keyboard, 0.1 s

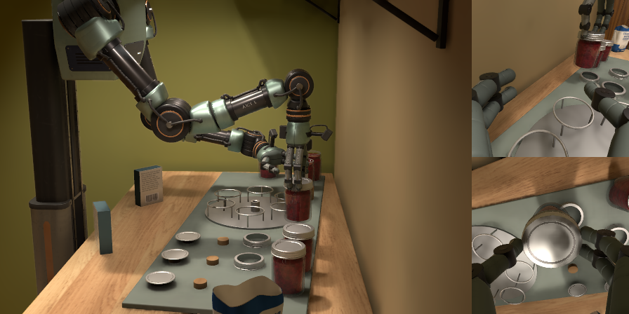R 151 407 1488, 1 100 0, -31 1 -95, 63, tips 0 -39 145, 12 41 147, -12 40 147. L 153 443 1733, 44 12 -89, -90 1 -44, 80, tips 0 49 145, 12 -48 147, -12 -48 147. Base. Camera 587, 0 23 97, 100 1 0

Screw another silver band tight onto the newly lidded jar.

R> a14 f4 s19 q4 x15 L> a11 f3 w24 q2
